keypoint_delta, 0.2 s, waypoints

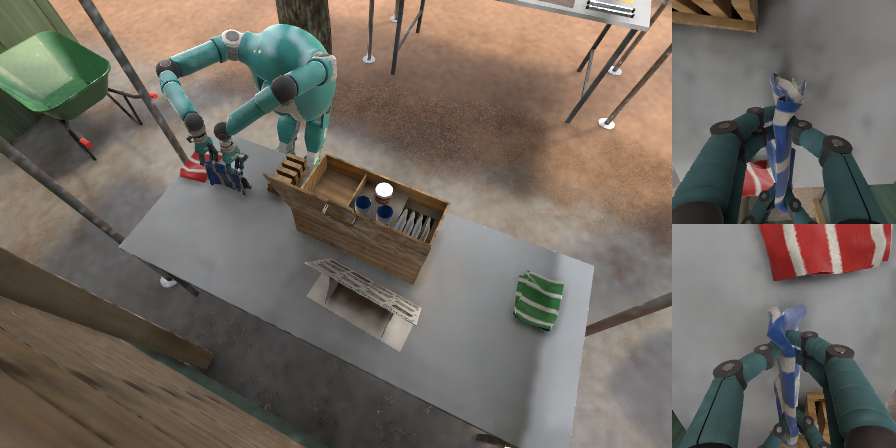R -612 1234 1022, -4 100 -9, 40 10 91, 0, tips 0 -8 146, 12 8 147, -12 10 147. L -487 1235 972, -5 100 -8, -40 -9 -91, 0, tips 0 6 146, 12 -11 147, -12 -9 147. Base. Camera 1382, -3 87 49, 100 3 0

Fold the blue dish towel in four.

R509495487497499492497501492t500517492i500488494m500487495 L509495487497499492497501492t500482490i500514494m500515493 B500500500
